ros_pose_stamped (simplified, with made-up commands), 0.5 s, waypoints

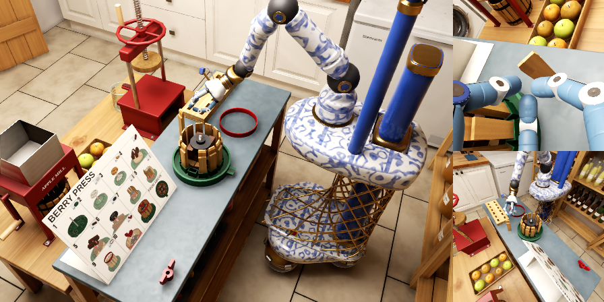R 574 184 151, 59 61 -53, -4 -63 -77, 10, tips 0 -16 143, 10 6 141, -10 5 141. Base. Camera -34 1184 1164, 28 -61 -74, -90 -43 1
pose: {position: {x: 0.5743, y: 0.1843, z: 0.1514}, orientation: {x: -0.861, y: 0.148, z: -0.274, w: 0.402}}
gripper: {position: 0.0098}
thumb: {thumb_x: 0.0000, thumb_y: -0.0162, thumb_z: 0.1429}
index: {index_x: 0.0099, index_y: 0.0056, index_z: 0.1415}
middle: {middle_x: -0.0097, middle_y: 0.0054, middle_z: 0.1414}
base: {forward: 0.0000, left: 0.0000, turn_left: 0.000}

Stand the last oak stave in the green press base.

pose: {position: {x: 0.5933, y: 0.1960, z: 0.1808}, orientation: {x: -0.943, y: 0.239, z: -0.126, w: 0.193}}
gripper: {position: 0.0326}
thumb: {thumb_x: 0.0000, thumb_y: -0.0240, thumb_z: 0.1459}
index: {index_x: 0.0212, index_y: 0.0125, index_z: 0.1470}
middle: {middle_x: -0.0211, middle_y: 0.0122, middle_z: 0.1468}
base: {forward: 0.0000, left: -0.0002, turn_left: 0.000}
